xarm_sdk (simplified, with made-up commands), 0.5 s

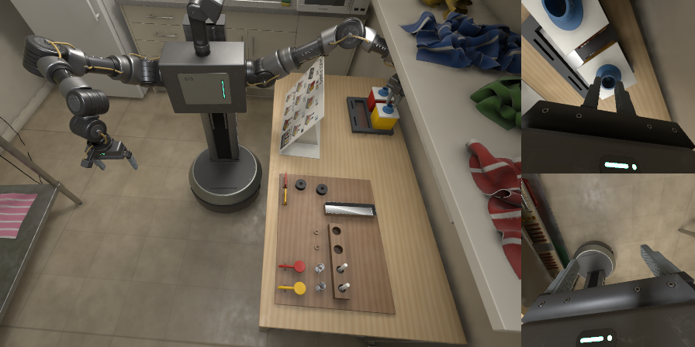R 511 -301 153, 0 0 -100, 0 -100 0, 110. L 178 851 153, 0 0 -100, 77 64 0, 26. Base. Camera 1072 196 949, -54 4 -84, 3 100 2
right.set_servo_cartesian([511.0, -301.1, 153.5, -180.0, 0.0, 0.0])
right.set_gripper_position(850)
left.set_servo_cartesian([177.7, 850.9, 153.4, -180.0, 0.3, 129.6])
left.set_gripper_position(197)
base.move(0.0, 0.0, 0.0)

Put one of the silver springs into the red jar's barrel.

left.set_servo_cartesian([177.8, 851.1, 161.4, -180.0, 0.3, 129.6])
left.set_gripper_position(204)
